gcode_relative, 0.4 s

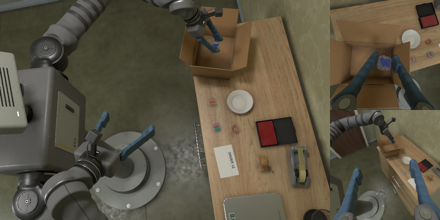R 343 -62 505, 37 73 -57, 92 -39 10, 124. L 626 323 207, 47 -18 -87, -34 -94 1, 35. Camera 534 -283 1239, -11 32 -94, 99 -5 -14

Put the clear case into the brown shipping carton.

T2 G91 G1 X15.7 Y0.4 Z-93.3 A0.2 B-0.1 C1.7 S24.9
